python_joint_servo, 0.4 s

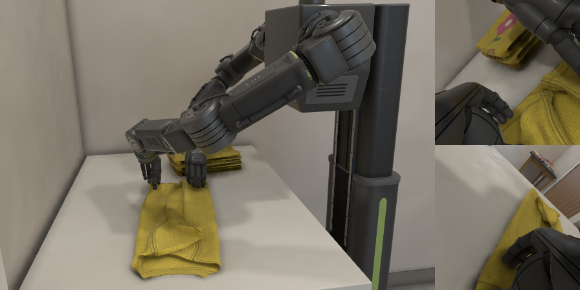R joints 31 68 -73 122 77 -38 -44, 310 -179 21, 0 0 -100, 9 100 0, 35, tips 13 15 105, 17 63 105, 3 63 105, -10 64 102, -23 65 92. L joints 57 -6 -85 56 -96 50 134, 445 -190 22, 0 0 -100, 14 99 1, 35, tips 13 -15 104, 17 -63 105, 4 -63 105, -11 -64 102, -23 -65 92. Torso joints 755. Base. Camera 442 948 464, -16 -95 -28, -99 17 -2
right.servo_j([0.538, 1.195, -1.274, 2.121, 1.342, -0.668, -0.761])
right.gripper.move(0.035)
right.move_thumb(0.013, 0.015, 0.105)
right.move_index(0.017, 0.063, 0.105)
right.move_middle(0.003, 0.063, 0.105)
right.move_ring(-0.010, 0.064, 0.102)
right.move_little(-0.023, 0.065, 0.092)
left.servo_j([0.993, -0.108, -1.490, 0.982, -1.682, 0.868, 2.343])
left.gripper.move(0.035)
left.move_thumb(0.013, -0.015, 0.104)
left.move_index(0.017, -0.063, 0.105)
left.move_middle(0.004, -0.063, 0.105)
left.move_ring(-0.011, -0.064, 0.102)
left.move_little(-0.023, -0.065, 0.092)
torso.move(0.755)
base.move(0.000, 0.000, 0.000)

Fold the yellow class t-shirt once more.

right.servo_j([0.533, 1.189, -1.277, 2.111, 1.339, -0.663, -0.767])
right.move_thumb(0.012, 0.015, 0.105)
right.move_index(0.017, 0.064, 0.105)
right.move_little(-0.023, 0.066, 0.092)
left.servo_j([0.986, -0.113, -1.489, 0.965, -1.679, 0.863, 2.329])
left.move_thumb(0.013, -0.015, 0.105)
left.move_ring(-0.011, -0.063, 0.102)
